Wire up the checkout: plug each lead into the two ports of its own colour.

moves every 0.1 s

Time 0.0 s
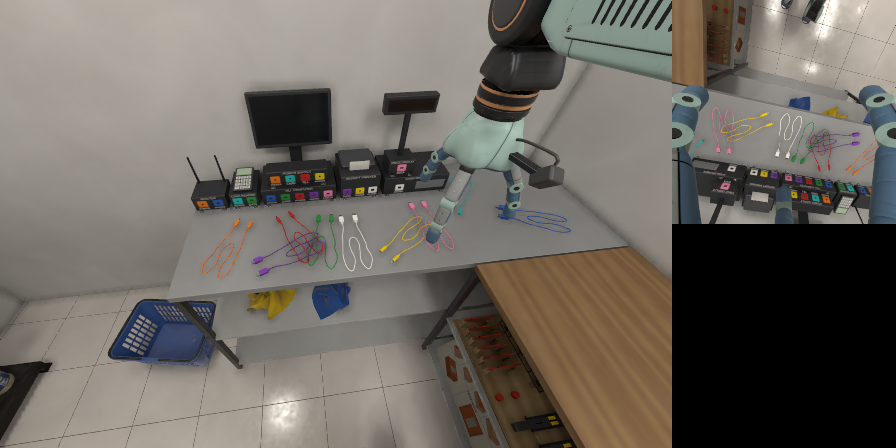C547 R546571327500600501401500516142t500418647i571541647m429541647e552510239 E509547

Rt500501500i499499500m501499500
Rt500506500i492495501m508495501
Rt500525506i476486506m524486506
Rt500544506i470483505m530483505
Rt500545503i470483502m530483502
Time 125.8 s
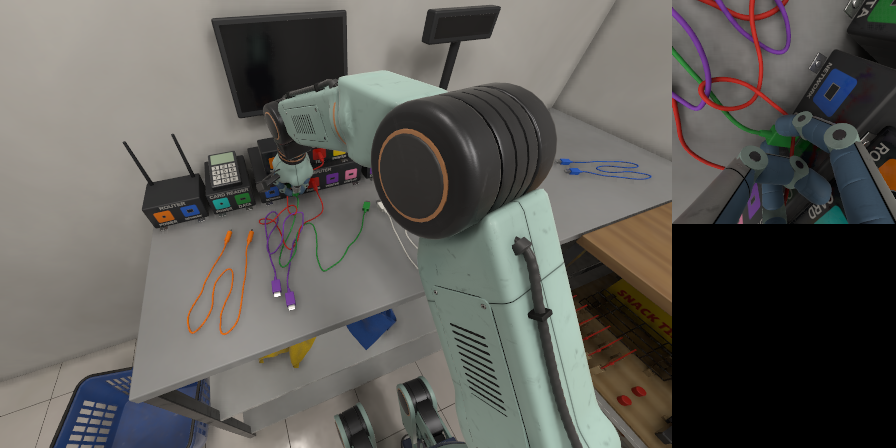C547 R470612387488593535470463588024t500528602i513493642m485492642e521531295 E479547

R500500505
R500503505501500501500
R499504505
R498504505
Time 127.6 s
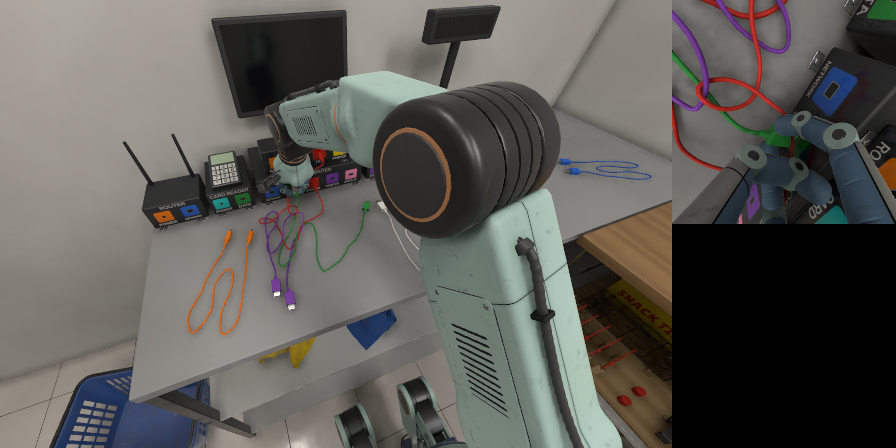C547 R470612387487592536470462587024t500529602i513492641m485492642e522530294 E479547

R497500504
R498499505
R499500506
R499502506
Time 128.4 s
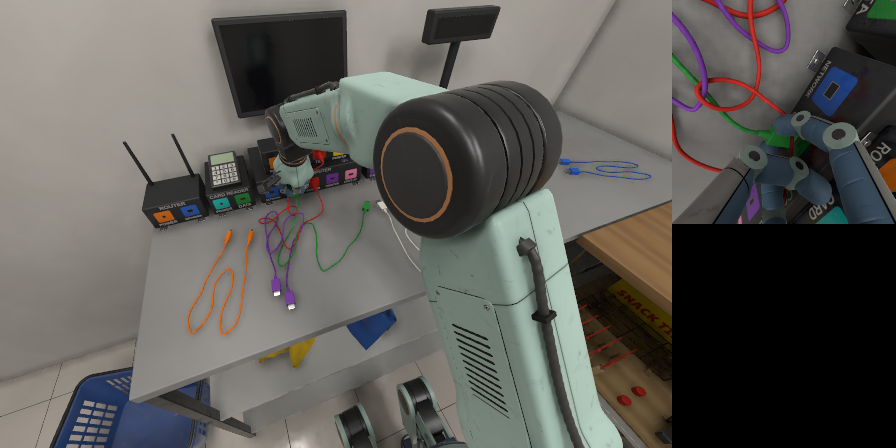C547 R470613388487592537471460587025t500529602i513491641m485492642e522530294 E479547

R497499506
R498498506
R499500506502499501500
R499502506
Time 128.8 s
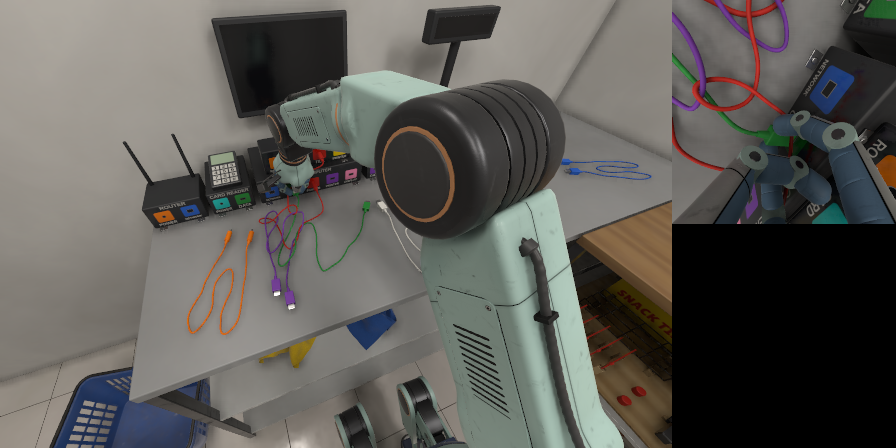C547 R470612388486591538470459586025t500528602i513491641m485491642e522530294 E479547

R498503506
R497503505
hold
R498501505
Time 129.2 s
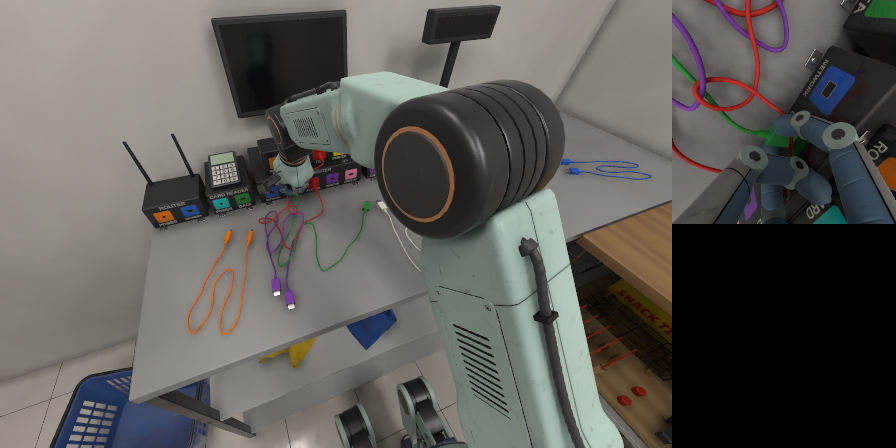C547 R470612388486591538470459586025t500529602i513491641m485492642e522530294 E479547

hold
hold
hold
hold
R499501502
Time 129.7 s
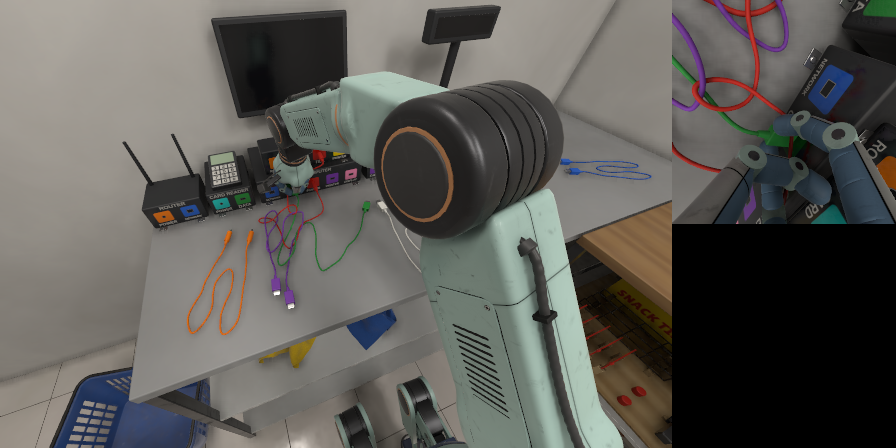C547 R470612388486591538470459586025t500528602i513491641m485492642e522530294 E479547

R500501500
R501501498
R501501497
R501501497
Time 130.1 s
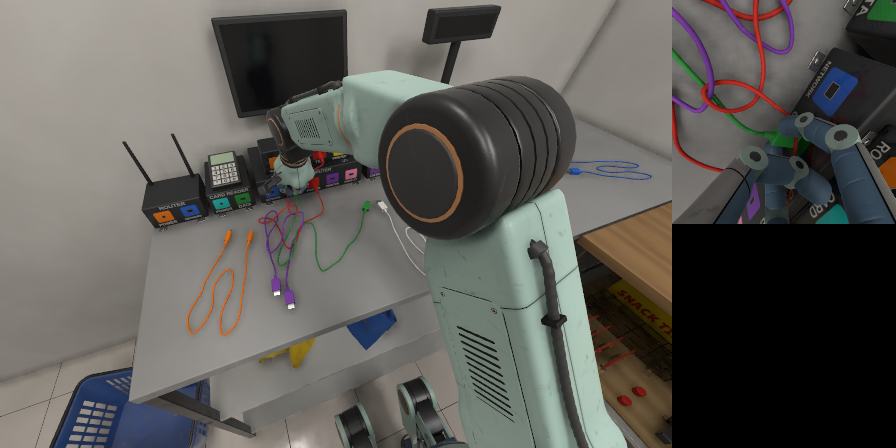C547 R470613387486591539470459586022t500529602i513496643m485497644e523529293 E479547

R501501497
hold
R500500499
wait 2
Ri511507498m488507499
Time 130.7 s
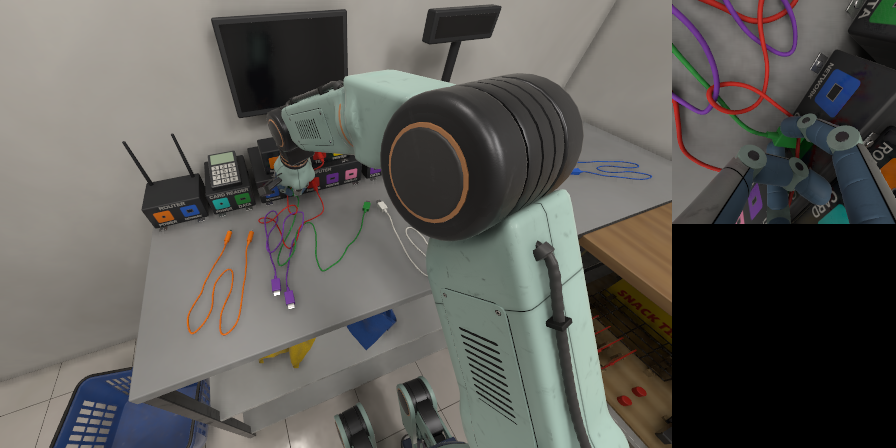C547 R471613386486591539470459586021t500529602i513498644m485499645e523528292 E479547

Ri512507498m488507498
R500500500i512506497m488507497
Ri515508500m488508500
Ri508508505m497506503
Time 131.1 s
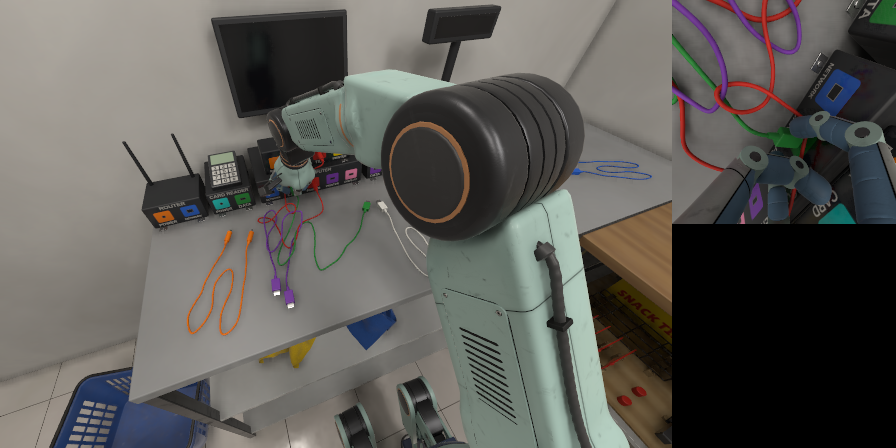C547 R471613386485591539470459586033t500529602i520505639m475505642e523528292 E479547

Ri504507506m502506504
Ri501504506m504504503
Ri501502504m504503502
Ri501501503
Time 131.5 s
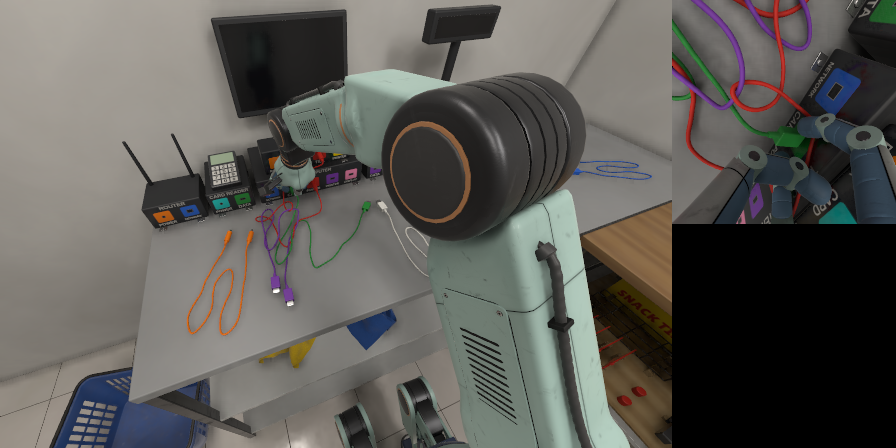C547 R471612386485591539471458586036t500529602i520511645m476511646e523528292 E479547

Ri501501502
hold
hold
R501495497
R505488492499500499500
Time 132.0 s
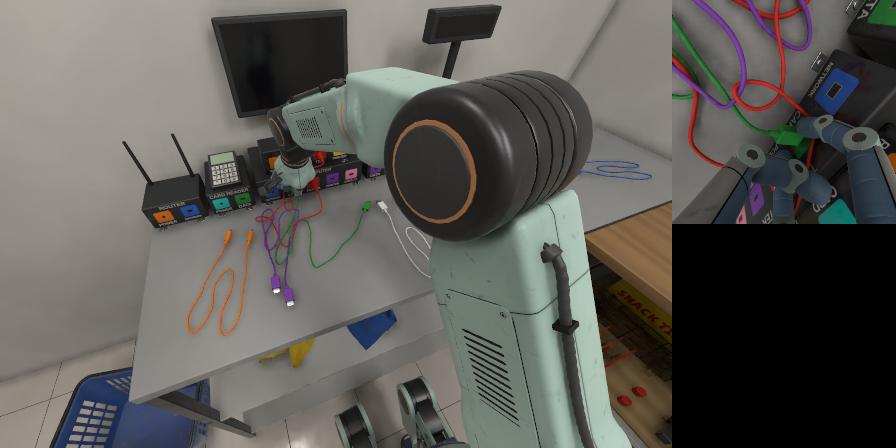C547 R471611385486591539470459586035t500529602i520512646m478512647e524528291 E479547

R514479484497501499500
R525472479495502498500m501500500
R536471477493503497500
R544474478491503497500
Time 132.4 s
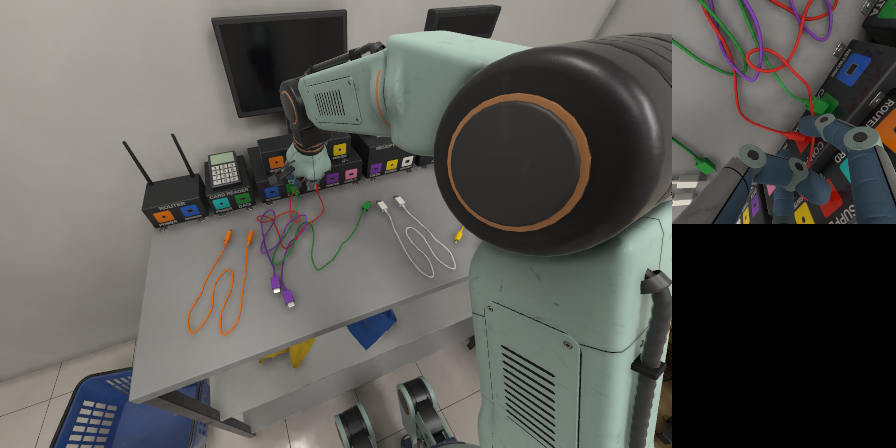C547 R484600376489594532472466590035t500528602i521512646m479512647e530521283 E479547

R551481488490503497500
R555487500490504496500
R555492509490504496500
R554494512490503497500
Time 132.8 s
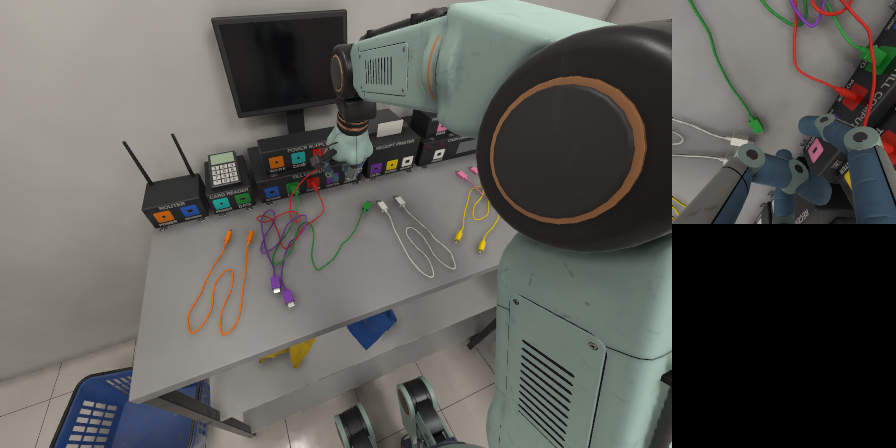C547 R504595375494598520475479595035t500529602i521512646m479512647e535519281 E479547

R547495509492502498500
R538495505495502498500
R525496503497502498500
R515498502
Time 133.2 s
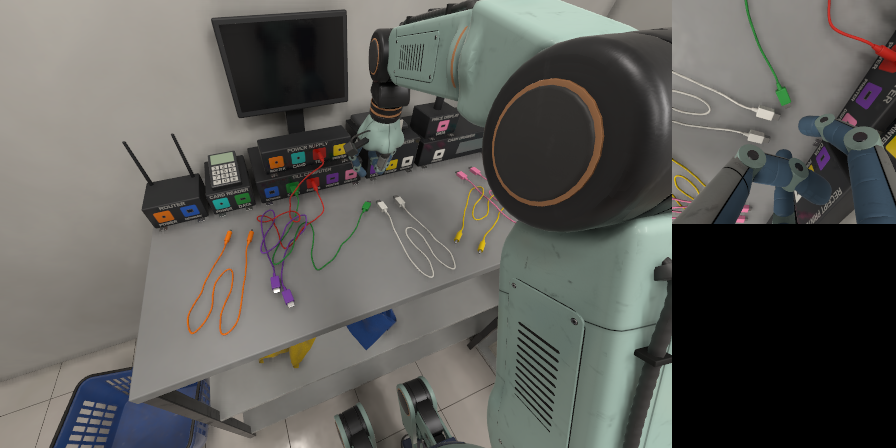C547 R521593377497599512478488597035t500529602i521512646m479512647e538520285 E479547

R507500501
hold
hold
hold
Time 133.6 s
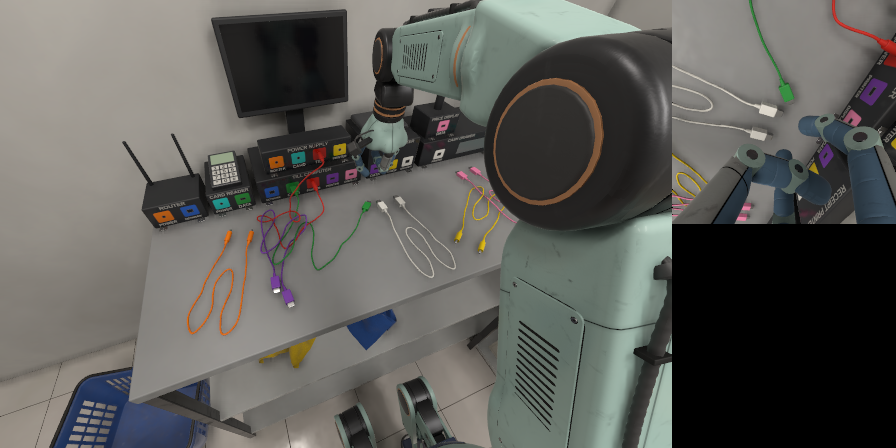C547 R522593377497599512478488597035t500529602i521512646m479512647e539521285 E479547

R499503499500503500500
R499508499500508500500
R498515499500516500500
R498521498500523500500
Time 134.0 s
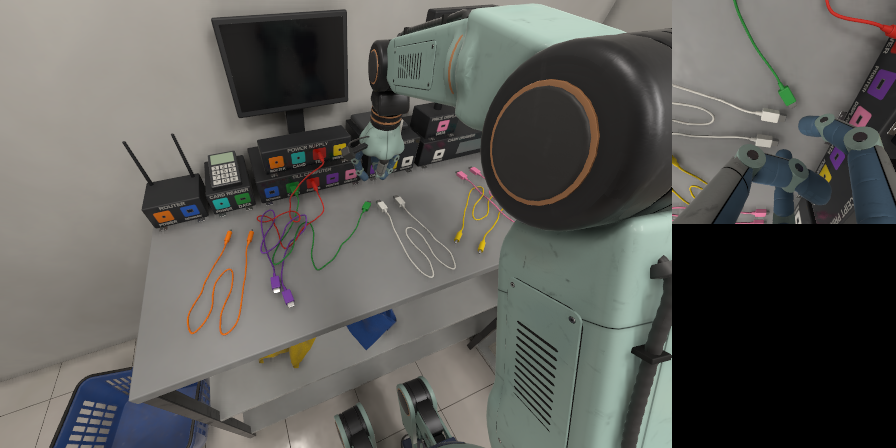C547 R522598377499599512495488599035t500529602i521512646m479512647e538521286 E479547

R497524497500526500500
R497524498501527499500
R497522499501524499500
R498518498500520500500
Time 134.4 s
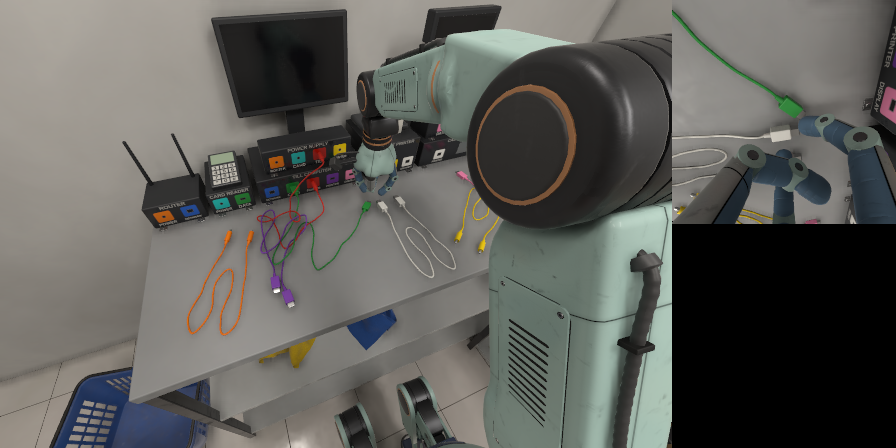C547 R521607376504599512531488594035t500528602i521512646m479512647e537522287 E479547

R499513498500513500500
R499508499500508500500
hold
R500501500
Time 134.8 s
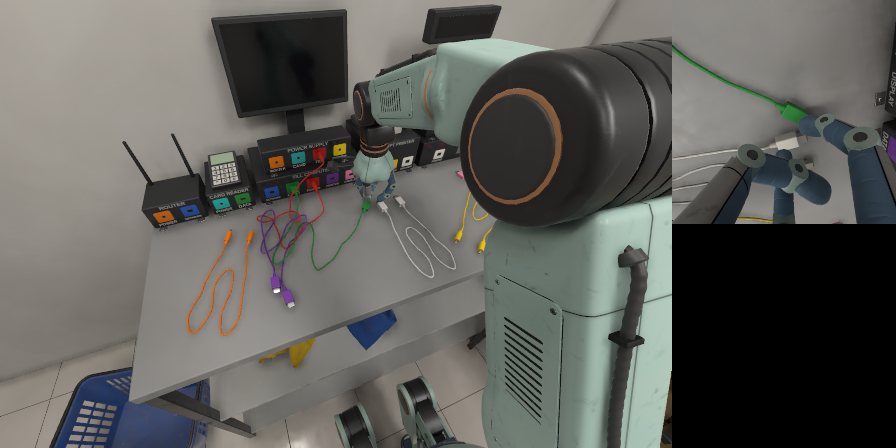C547 R520610376505599511541488590035t500529602i521512646m479512647e536523288 E479547

hold
hold
hold
R499501500
R498503500
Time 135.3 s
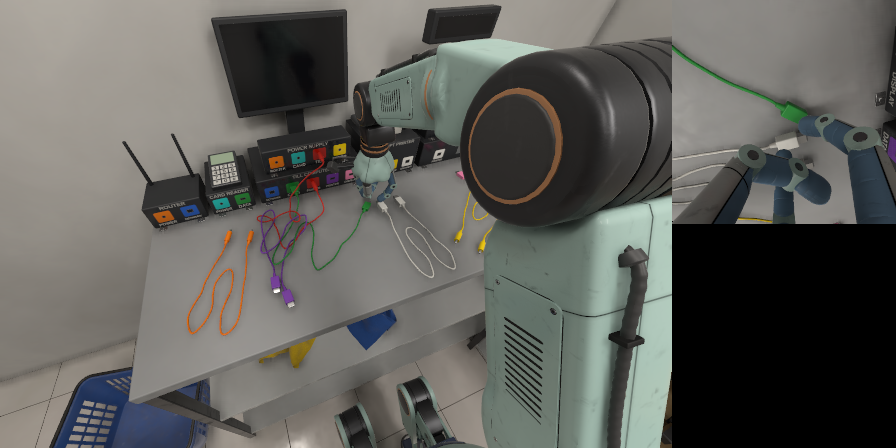C547 R520611376505599511541488590035t500529602i521512646m479512647e536523288 E479547

R497504500
R497504500
R498504500
R498504500
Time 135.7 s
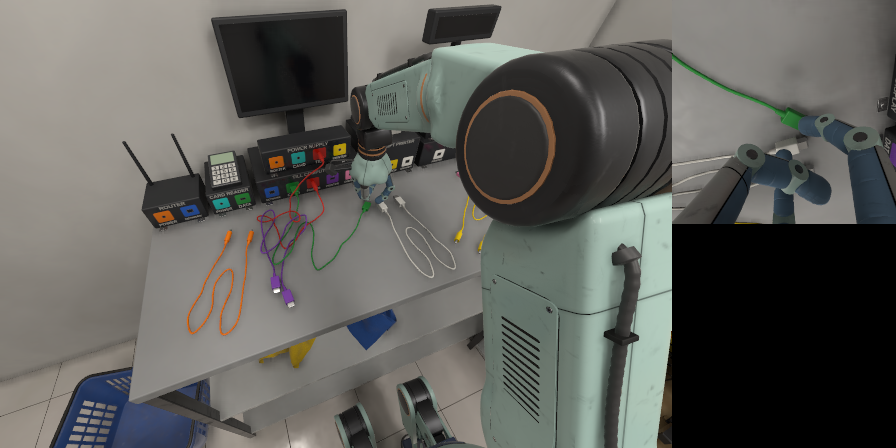C547 R519612376505599511541488590035t500529602i521512646m479512647e536523289 E479547

R497504500
R497504500
R497504499
R497504499
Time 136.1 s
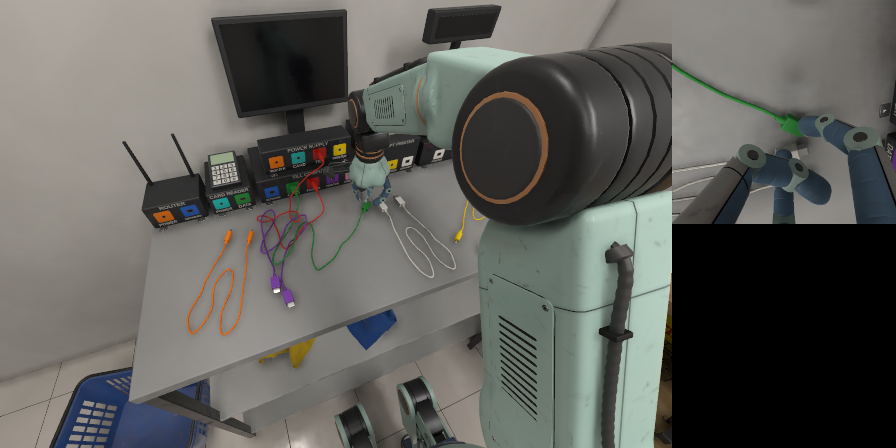C547 R518614376505599511541488590035t500529602i521512646m479512647e535524290 E479547

R498504500
R498505500
R498505500
R499505500
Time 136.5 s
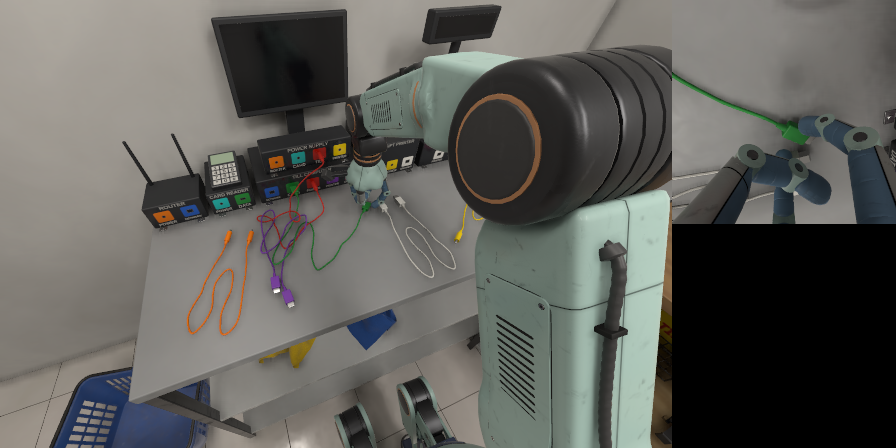C547 R517616376505599511541488590035t500528602i521512646m479512647e535524290 E479547

R500505500
R500505500
R500505500
R500505500
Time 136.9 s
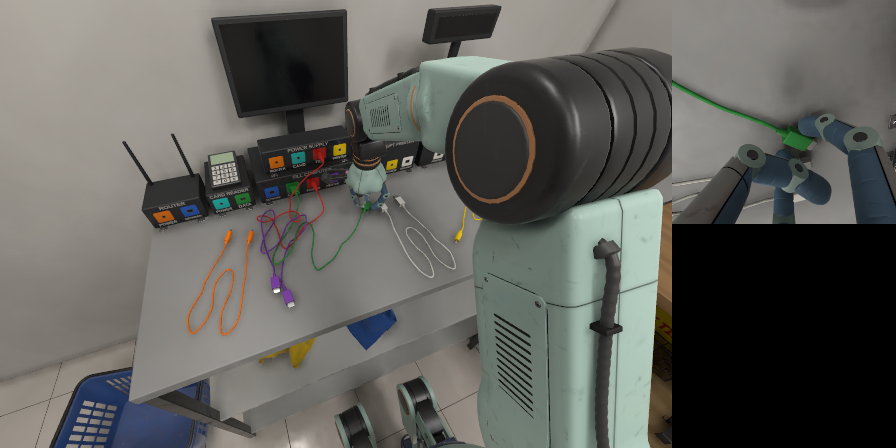C547 R517618376505599511541488590035t500529602i521512646m479512647e535525291 E479547

R501504500
R500504500
R500504500
R500500500
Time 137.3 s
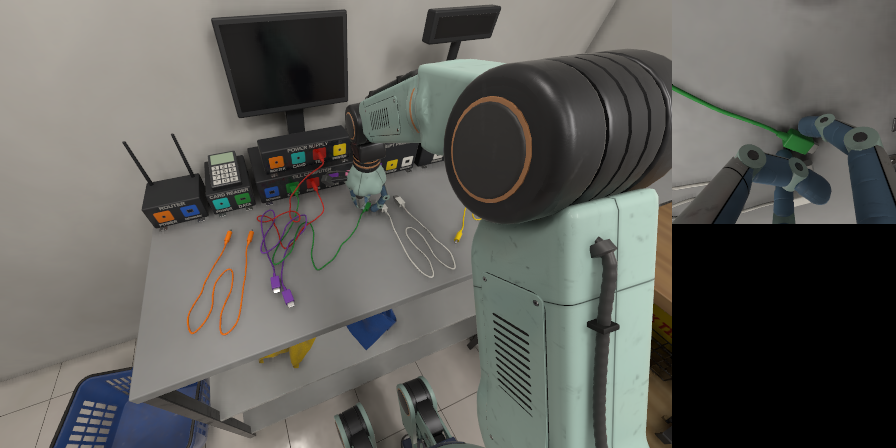C547 R517619376505599511541488590035t500528602i521512646m479512647e534525291 E479547

Ri502501501m500501500
hold
hold
hold
hold
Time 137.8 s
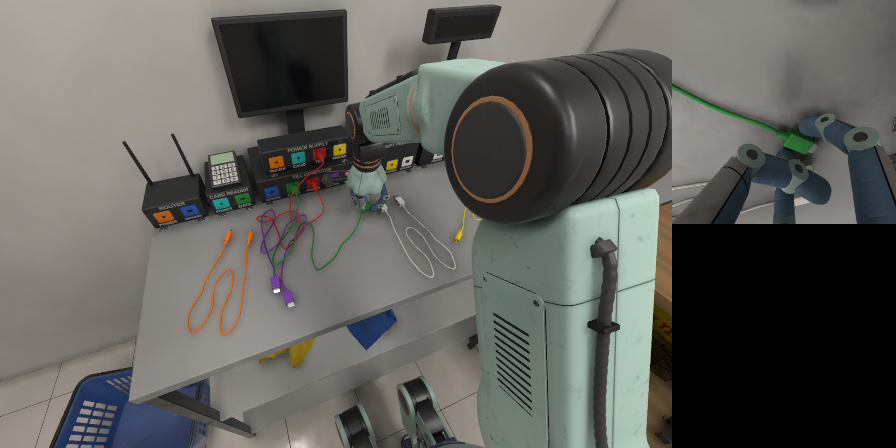C547 R517619376505599511541488590036t500529602i521512647m479513647e535525291 E479547

R500500500m500499500
R500499500
hold
Ri500499500
hold
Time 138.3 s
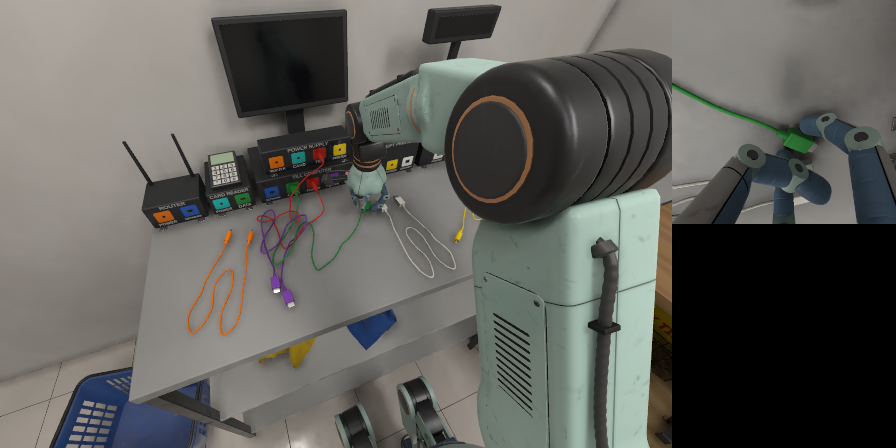C547 R517619376505599511541488590036t500529602i522512647m479512647e535525291 E479547

hold
Ri491495499m509495500
Ri479489492m520489492
Ri479489491m521488491
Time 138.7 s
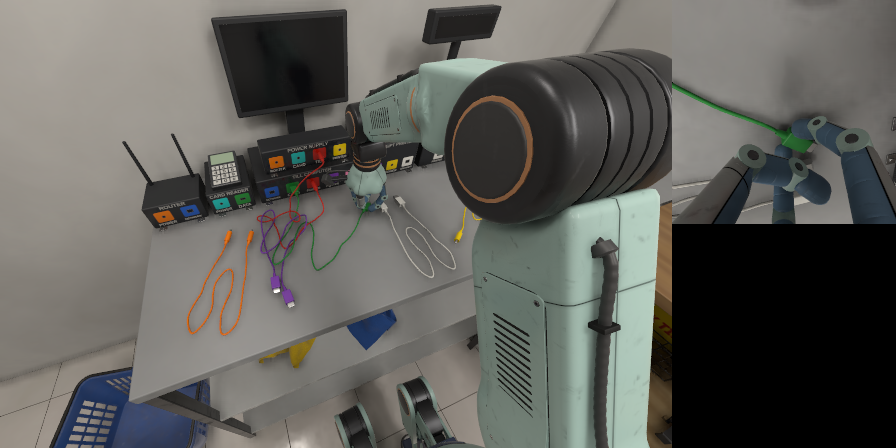C547 R517619376505599511541488590024t500528602i515506646m486506645e535525291 E479547

Ri478489488m522488488
Ri475491486m525492486
Ri476494486m524495486
Ri476497487m524498487
